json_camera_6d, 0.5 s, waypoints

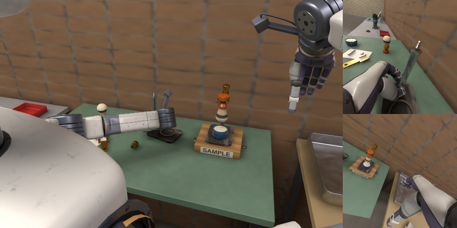R 284 -37 576, 1 88 47, 49 -41 77, 96, tips 15 -12 123, 21 106 124, 4 106 125, -13 107 122, -28 104 102. L -73 38 1083, 22 26 94, 95 14 -27, 13, tips 15 -30 124, 24 -58 126, 7 -58 126, -10 -40 66, -22 -39 60. Base. Camera 584, -1 -88 -47
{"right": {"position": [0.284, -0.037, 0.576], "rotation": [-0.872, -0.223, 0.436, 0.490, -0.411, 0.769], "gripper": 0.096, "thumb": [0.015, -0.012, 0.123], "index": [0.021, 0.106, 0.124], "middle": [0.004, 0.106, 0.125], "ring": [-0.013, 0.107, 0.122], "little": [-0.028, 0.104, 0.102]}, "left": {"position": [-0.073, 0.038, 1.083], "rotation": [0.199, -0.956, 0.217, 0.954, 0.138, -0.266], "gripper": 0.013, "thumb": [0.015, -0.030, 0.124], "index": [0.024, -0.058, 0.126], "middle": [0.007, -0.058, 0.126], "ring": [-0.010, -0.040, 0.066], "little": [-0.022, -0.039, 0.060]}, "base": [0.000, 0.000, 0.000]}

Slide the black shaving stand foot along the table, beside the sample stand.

{"right": {"position": [0.284, -0.037, 0.576], "rotation": [-0.872, -0.223, 0.436, 0.490, -0.411, 0.769], "gripper": 0.096, "thumb": [0.015, -0.012, 0.123], "index": [0.021, 0.106, 0.124], "middle": [0.004, 0.106, 0.125], "ring": [-0.013, 0.107, 0.122], "little": [-0.028, 0.104, 0.102]}, "left": {"position": [-0.073, 0.038, 1.082], "rotation": [0.199, -0.956, 0.217, 0.954, 0.138, -0.267], "gripper": 0.000, "thumb": [0.018, -0.062, 0.113], "index": [0.021, -0.042, 0.120], "middle": [0.005, -0.046, 0.119], "ring": [-0.010, -0.040, 0.061], "little": [-0.020, -0.039, 0.054]}, "base": [0.000, 0.000, 0.000]}
